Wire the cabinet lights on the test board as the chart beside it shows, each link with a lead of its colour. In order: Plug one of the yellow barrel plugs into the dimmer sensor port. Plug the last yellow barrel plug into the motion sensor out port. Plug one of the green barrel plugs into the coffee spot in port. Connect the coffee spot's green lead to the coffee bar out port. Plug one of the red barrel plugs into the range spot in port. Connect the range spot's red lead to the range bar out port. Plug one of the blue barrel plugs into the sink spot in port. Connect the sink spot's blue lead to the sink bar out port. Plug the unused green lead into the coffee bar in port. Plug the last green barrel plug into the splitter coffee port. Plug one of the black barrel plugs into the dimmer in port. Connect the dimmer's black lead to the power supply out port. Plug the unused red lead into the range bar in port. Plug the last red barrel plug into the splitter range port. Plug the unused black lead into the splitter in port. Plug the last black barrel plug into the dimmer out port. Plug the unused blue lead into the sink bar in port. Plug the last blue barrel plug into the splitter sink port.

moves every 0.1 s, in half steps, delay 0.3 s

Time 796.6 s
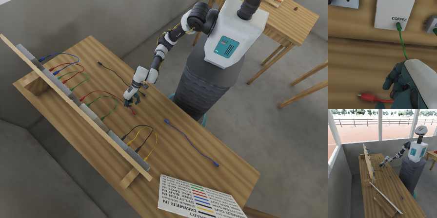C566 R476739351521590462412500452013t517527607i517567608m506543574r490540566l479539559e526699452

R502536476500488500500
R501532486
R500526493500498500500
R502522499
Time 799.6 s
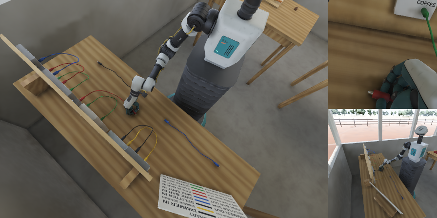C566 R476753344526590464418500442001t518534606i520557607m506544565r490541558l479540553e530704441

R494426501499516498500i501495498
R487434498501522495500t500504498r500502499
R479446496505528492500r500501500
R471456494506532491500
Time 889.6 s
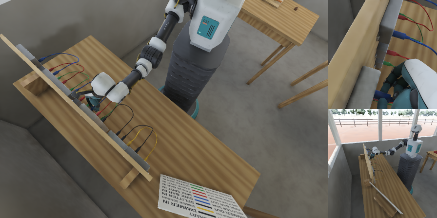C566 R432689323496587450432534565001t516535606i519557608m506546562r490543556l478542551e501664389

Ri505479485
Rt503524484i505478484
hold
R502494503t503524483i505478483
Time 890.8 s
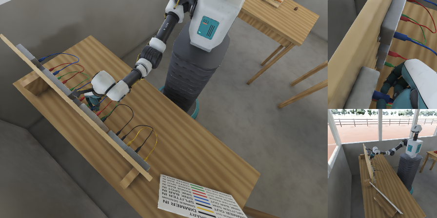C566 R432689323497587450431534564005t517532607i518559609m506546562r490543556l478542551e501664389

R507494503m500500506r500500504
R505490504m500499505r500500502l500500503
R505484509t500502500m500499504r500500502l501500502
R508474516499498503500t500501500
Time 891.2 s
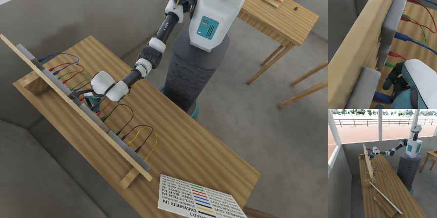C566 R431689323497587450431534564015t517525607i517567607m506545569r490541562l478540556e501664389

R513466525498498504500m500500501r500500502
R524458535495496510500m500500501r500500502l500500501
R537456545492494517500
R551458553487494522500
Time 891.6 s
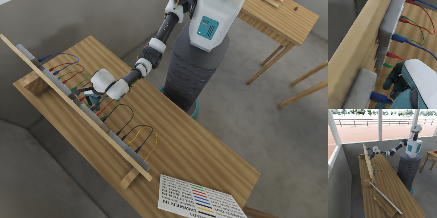C566 R432686325496586450430534563013t517527607i517567607m506544573r490541564l479539558e502667391

R560460557485492525500
R564462559482490528500
R564462559480488529500
R558466554482488525500
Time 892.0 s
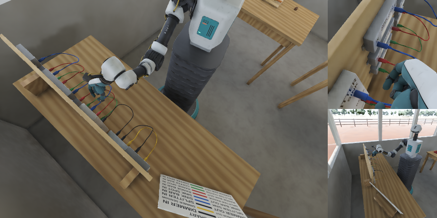C566 R440677335487581443424529558013t517527607i517567607m506544574r490541566l478539559e510681398

R550470547483490522500
R537476534486492516500
R525484522492496510500
hold
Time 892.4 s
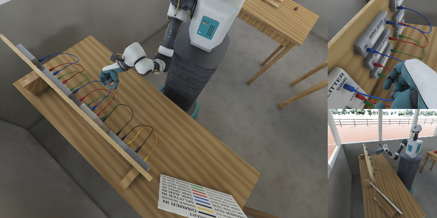C566 R452669347478569431414520548013t517527607i517567607m506544574r490541566l478539559e523693406

R505496501
hold
hold
hold
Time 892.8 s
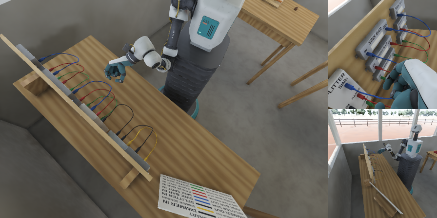C566 R456667351476564427412517544013t517527607i517567607m506544574r490541566l478539559e527695408

hold
hold
hold
hold
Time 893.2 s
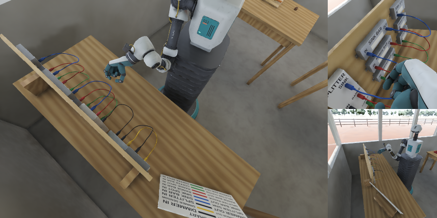C566 R456667351476564427412517544013t517527607i517567607m506544574r490541566l478539559e527695407

hold
hold
hold
hold
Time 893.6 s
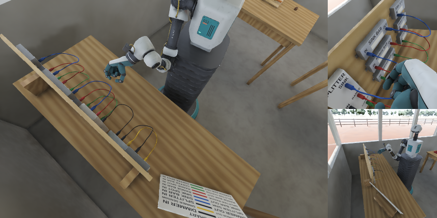C566 R456667351476564427412517544013t517527607i517567607m506544574r490541566l478539559e527695407

done
